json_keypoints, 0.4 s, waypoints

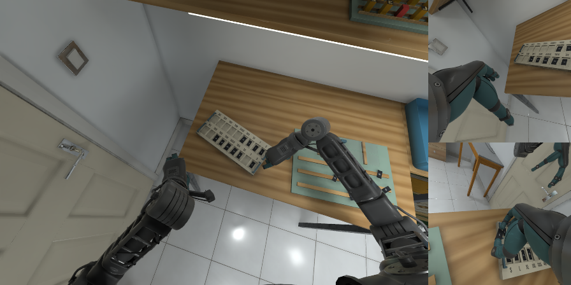R 352 -300 68, 0 -1 -100, -17 98 -1, 16, tips 18 24 107, 18 67 108, 7 45 62, -10 43 55. L 368 47 179, 0 0 -100, -100 0 0, 96, tips 15 12 123, 21 -106 124, 4 -106 125, -13 -107 122. Base. Head -15 66. Camera 217 -16 756, 39 -11 -92, -27 -96 0
{"right": {"points": [351.8, -298.7, 187.8, 355.1, -317.9, 68.0, 348.8, -282.0, 67.6], "thumb": [17.5, 24.5, 107.1], "index": [17.8, 66.7, 108.2], "middle": [6.6, 45.2, 62.4], "ring": [-9.9, 42.9, 55.4]}, "left": {"points": [367.5, 47.2, 299.1, 309.6, 47.3, 179.0, 425.6, 47.4, 179.1], "thumb": [15.0, 12.0, 123.1], "index": [21.1, -105.6, 124.2], "middle": [4.0, -106.2, 125.3], "ring": [-12.6, -106.9, 121.5]}, "base": [0.0, 0.0, 0.000], "head": [-0.269, 1.160]}

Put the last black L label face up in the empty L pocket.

{"right": {"points": [402.6, -225.7, 166.9, 408.4, -235.1, 47.0, 397.0, -217.3, 46.9], "thumb": [17.0, 27.4, 105.3], "index": [18.6, 60.7, 105.7], "middle": [6.6, 45.2, 62.3], "ring": [-9.9, 42.6, 55.7]}, "left": {"points": [367.6, 47.3, 298.9, 309.6, 47.3, 178.9, 425.6, 47.3, 178.9]}, "base": [-0.2, 0.1, 0.001]}
